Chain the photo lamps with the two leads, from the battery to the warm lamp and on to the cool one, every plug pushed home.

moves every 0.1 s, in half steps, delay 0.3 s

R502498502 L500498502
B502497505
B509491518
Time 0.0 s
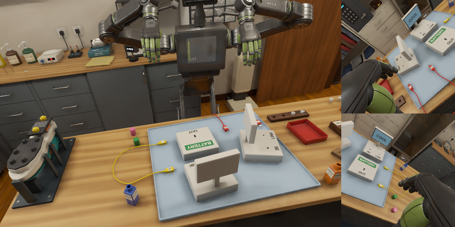C535 R476571462500600500500500400096t515488623i521606624m504606625r487607622l472604602e414557516 L566583463501600500499500600096t515512623i521394624m504394625r487393622l472396602e638557504

R498498502 L500498502 B518482535
B526474550
B531470560
B534468564
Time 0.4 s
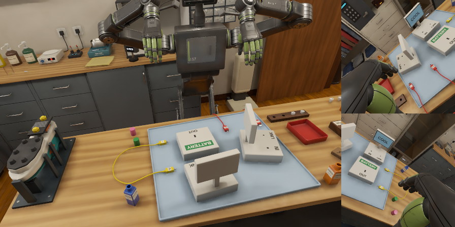C535 R479570457499600499505499400096t515488623i521606624m504606625r487607622l472604602e413557506 L569583463501600499494501600096t515512623i521394624m504394625r487393622l472396602e637557506

B534468564
B533472560
B525477546
B516484530
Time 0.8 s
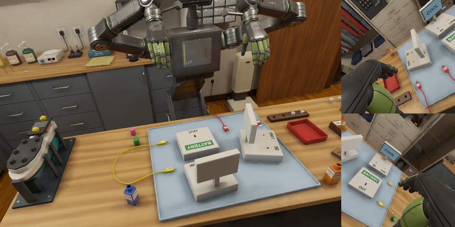C535 R489569434499600498526499403096t515488623i521606624m504606625r487607622l472604602e412558470 L576582459500600499473501596096t515512623i521394624m504394625r487393622l472396602e632557511

B505493513
hold
hold
hold
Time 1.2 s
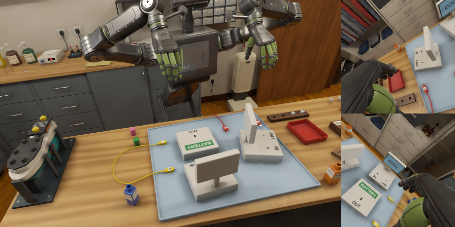C535 R492572419500600501533501406096t515488623i521606624m504606625r487607622l472604602e414558450 L576583451501600501466499594096t515512623i521394624m504394625r487393622l472396602e629557512

hold
hold
hold
hold
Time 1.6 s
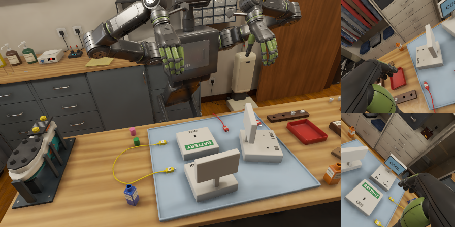C535 R492571422499600500533500406096t515488623i521606624m504606625r487607622l472604602e414559452 L577583454501600500466500594096t515512623i521394624m504394625r487393622l472396602e629556512

hold
hold
R497504494
Ri499500500m500495500r500499500
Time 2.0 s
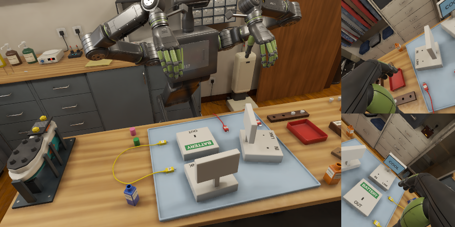C535 R492570422500600500533500406096t515488623i521606624m504606625r487607622l472604602e414559451 L577583454501600500466500594096t515512623i521394624m504394625r487393622l472396602e629556512

Ri497500500m500471496r500482501l500495503 L497504494
Ri495500500m501447477r501452490l503467506
Ri495500500m502448460r502438461l507440489
Rm502469456r502457449l507443460
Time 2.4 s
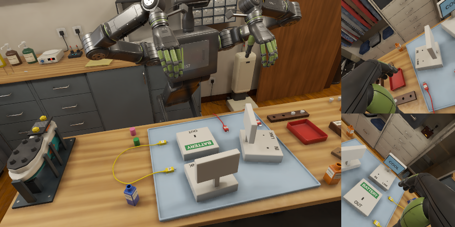C535 R492571422500600500533500406093t515488623i519606624m504587624r488595623l472601604e414559451 L577583454501600500466500594096t515512623i521394624m504394625r487393622l472396602e629556512

Rm501489472r501483462l502471455
Rr501498481l500496471
Rm500500496l500501489
Rr500500495l501500496
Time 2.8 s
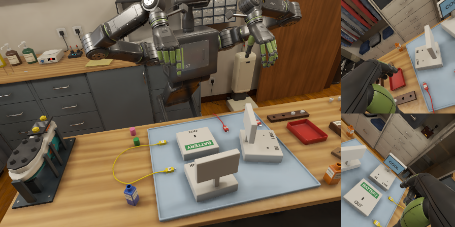C535 R492571422500600500533500406072t515488623i515605624m506544578r490541574l478537571e414559451 L577583454501600500466500594096t515512623i521394624m504394625r487393622l472396602e629557512

Rm500500499r500500498
R502506498500498500500t500507502i500488502 L501502496
R514514500499494504500t500512502i500483502 L511508495500504500500
R534526502497486508500t500511501i500485501 L525518493500508500500
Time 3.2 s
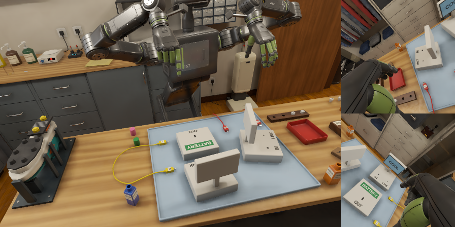C535 R492571422500600500533500406072t515488623i515605624m506544574r490540566l479539560e414559451 L577583454501600500466500594096t515512623i521394624m504394625r487393622l472396602e629556512

R562544506492474513500t500511500i500489500 L548530490500512502500
R582558509490464517500t500509500i500489500 L562538490500516502500
R591566512488458519500t500510500i500489500 L562536492500516500500
R593570514488456519500t500510500i500488500e581478466 L549530492500514500500
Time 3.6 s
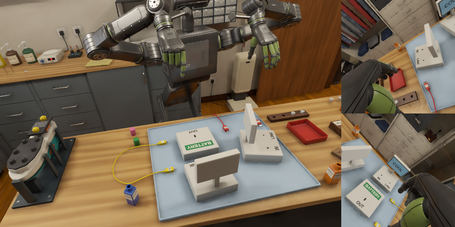C535 R502577423492600495546499411047t515502625i515585626m506544574r490540566l479539560e419558448 L584588453500600500473500596096t515512623i521394624m504394625r487393622l472396602e633562516

R589570516486458516500t500509500i500489500 L531520494500510500500
R589570516482458514500t500509500i500494500 L517512494500506500500
R589570516482456514500t500509500i500496500
R591570516480456514500t500509500
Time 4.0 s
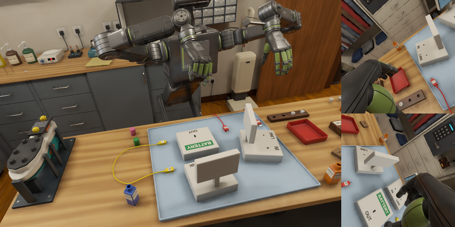C535 R522592427481596479572499431028t515514625i515571626m506543574r490540566l479539560e433557440 L594593453500600500482500598096t515512623i521394624m504394625r487393622l472396602e638570524

R589572516478458511500t501512497i502485496m500500499r500500498l500500498
R589572516479458509500t500504500i500499500m500500501r500500499l500500499
R589570516477456507500m500500501
R587572515477456507500r500500501
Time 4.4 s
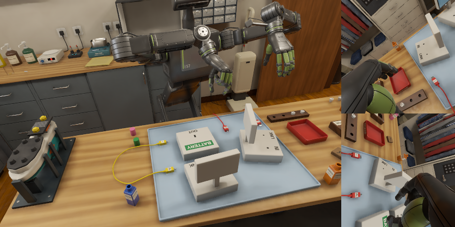C535 R540605429481590461589499454016t515524624i516566625m506543574r490540566l479539560e451560434 L595593453500600500483500598096t515512623i521394624m504394625r487393622l472396602e639570525

R585572513477458503500
R585572513476458501500
R581572511476460499500
R575574510480462499500
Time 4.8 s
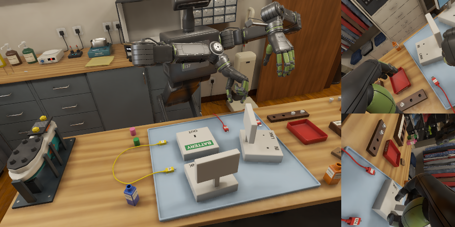C535 R562622433494579440599500489016t515525625i516568626m506543575r490540566l478539559e468567432 L595593453500600500483500598096t515512623i521394624m504394625r487393622l472396602e639570524

R558572505484470498500
R540562503488480496500
R520544499494490497500
R506530497498496498500
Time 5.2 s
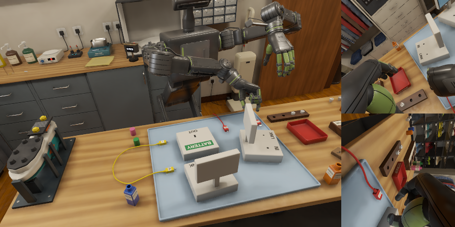C535 R577635435509571430599501513016t515525625i516568626m506543575r490540566l478539559e481577432 L595593453500600500483500598096t515512623i521394624m504394625r487393622l472396602e639570524

R501516496
hold
hold
hold
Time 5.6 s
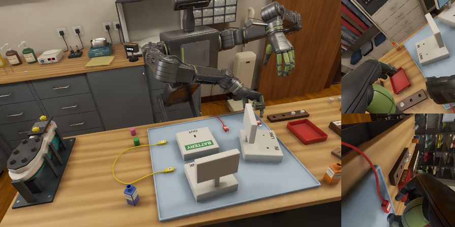C535 R580642435513568428598500518016t515525625i516568626m506543575r490540566l478539559e483582432 L594593453500600500483500598096t515512623i521394624m504394625r487393622l472396602e639570524

hold
hold
R497504492 L499504494
L497504492
R499504494
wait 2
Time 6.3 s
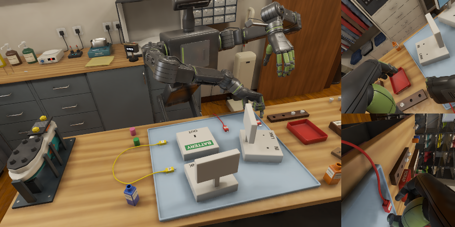C535 R580642435513568428598500518016t515525625i516568626m506543575r490540566l478539559e483582431 L594594452500600500483500598096t515512623i521394624m504394625r487393622l472396602e639570524

R499504496
R495516493
R491526489
R493530491
R497526496
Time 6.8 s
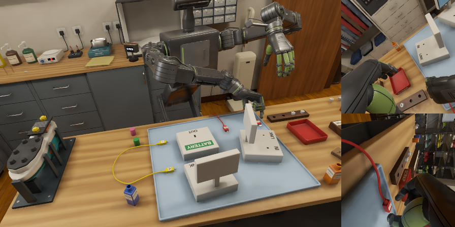C535 R580642434513568428598500518016t515525625i516568626m506543575r490540566l478539559e483583431 L594594452500600500483500598096t515512623i521394624m504394625r487393622l472396602e639570524

R498516498
hold
hold
Rt502500499
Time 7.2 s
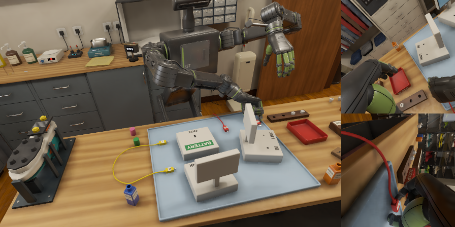C535 R579647433513568428598500518016t514525625i515568626m506543575r490540566l478539559e482586431 L594594452500600500483500598096t515512623i521394624m504394625r487393622l472396602e639570524

Rt501508500i500494500
R501508492t501507500
R503506490i500493500
R501506490t501506500i501493500
Rt501506500i501493500
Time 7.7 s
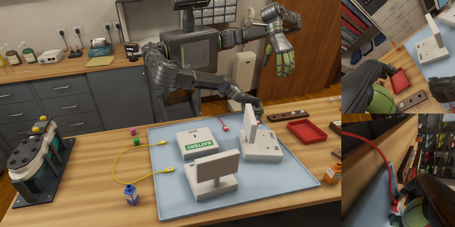C535 R579647433513568428598500518009t514530625i515565626m506543575r490540566l478539559e482586431 L594594452500600500483500598096t515512623i521394624m504394625r487393622l472396602e639570524

Rt501506499i501492499
Rt501506498i501491497m500500499r500500499
Rt502512495i503485494m500500497r500500497l500501498
Rt502518493i503480492l501500497
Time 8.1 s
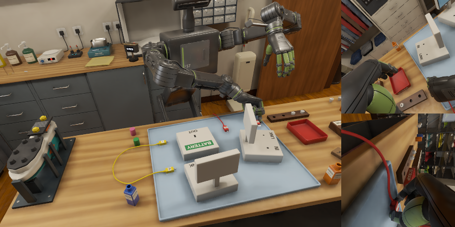C535 R580647433514568428598499518005t514533625i515561627m506543575r490540566l478539559e483586431 L594594452500600500483500598096t515512623i521394624m504394625r487393622l472396602e639570524

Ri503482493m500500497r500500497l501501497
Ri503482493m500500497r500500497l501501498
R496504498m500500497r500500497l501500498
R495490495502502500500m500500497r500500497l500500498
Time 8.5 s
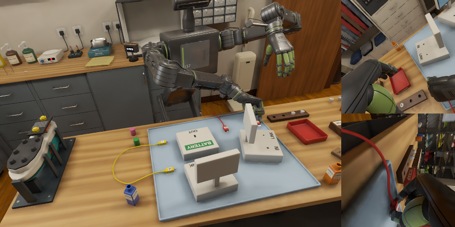C535 R580647432514568428598499518003t515533624i515560626m506544572r490540563l479539557e483586431 L594594452500600500483500598096t515512623i521394624m504394625r487393622l472396602e639570524

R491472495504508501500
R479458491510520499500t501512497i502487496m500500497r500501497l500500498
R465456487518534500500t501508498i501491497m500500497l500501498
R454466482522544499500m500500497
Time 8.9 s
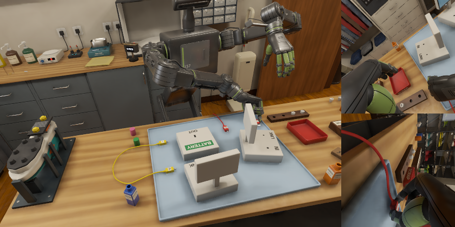C535 R578642432510570429599499513003t515533624i516560626m506544568r490540559l479540554e482583431 L594594452500600500483500598096t515512623i521394624m504394625r487393622l472396602e639570524

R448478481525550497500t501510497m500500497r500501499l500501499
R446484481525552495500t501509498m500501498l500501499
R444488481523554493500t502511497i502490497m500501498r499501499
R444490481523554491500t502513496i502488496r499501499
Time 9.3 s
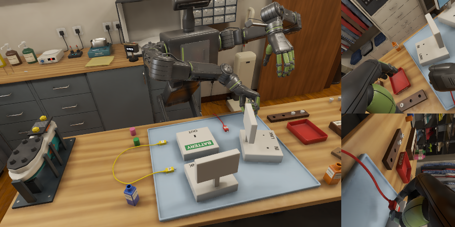C535 R569636430492579440599497484004t514532624i516560626m506544565r490541557l478541552e478578431 L594594452500600500483500598096t515512623i521394624m504394625r487393622l472396602e639570524

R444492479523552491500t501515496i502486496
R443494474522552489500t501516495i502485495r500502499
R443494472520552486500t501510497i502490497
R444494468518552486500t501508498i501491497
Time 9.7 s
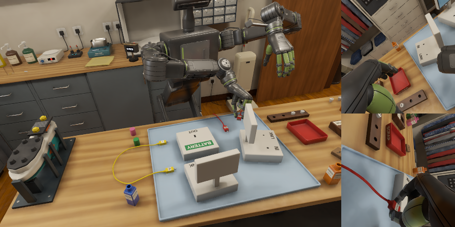C535 R554633427478591464582497442004t515533624i515560626m506545563r490542556l478542551e472578429 L594594452500600500483500598096t515512623i521394624m504394625r487393622l472396602e639570524

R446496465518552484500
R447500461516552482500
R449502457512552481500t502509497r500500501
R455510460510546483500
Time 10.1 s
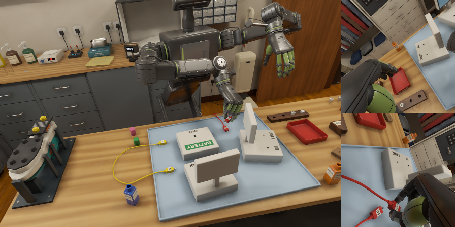C535 R543632423479596484557498418005t514532625i516560626m506545563r490543556l478542551e463580429 L594594452500600500483500598096t515512623i521394624m504394625r487393622l472396602e639570524

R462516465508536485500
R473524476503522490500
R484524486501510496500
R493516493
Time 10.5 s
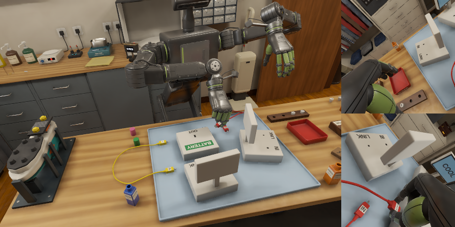C535 R534633415489599497525500403005t515532624i516559626m506545563r490543557l478542551e454584429 L594594452500600500483500598096t515512623i521394624m504394625r487393622l472396602e639570524

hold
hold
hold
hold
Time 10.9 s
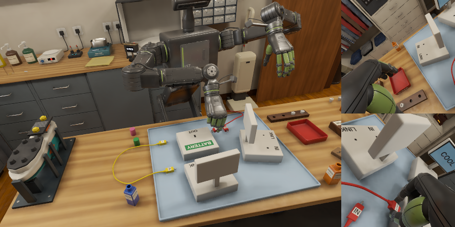C535 R532636414491600498521500402005t515532624i516559626m506545563r490543557l478542551e452586429 L594594452500600500483500598096t515512623i521394624m504394625r487393622l472396602e639570524

hold
R500504498
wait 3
R496502498503500494500t501508498i501493498m500500501r500499500
R494502497503500490500t501507498i501494498m500499502r500499501l501499501
R494502497504502488500t501506499i501495499m500499503l501499502
R494502497504502488500r500499502 L499502496
